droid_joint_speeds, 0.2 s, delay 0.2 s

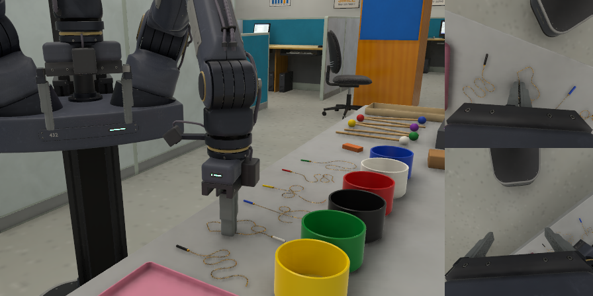R joints -37 42 -9 94 -14 55 38, 445 -3 174, 0 0 -100, 0 100 0, 110. L joints -10 63 -18 73 -6 46 57, 582 186 12, 0 0 -100, -79 62 0, 2. Torso joints 542. Camera 1129 -16 320, -90 32 -29, 33 94 -1

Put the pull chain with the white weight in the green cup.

[0.00, 0.00, 0.00, 0.00, 0.00, 0.00, 0.00, 0.00, 0.01, -0.06, 0.00, -0.03, 0.00, 0.08, -0.03, 1.00, 0.000]
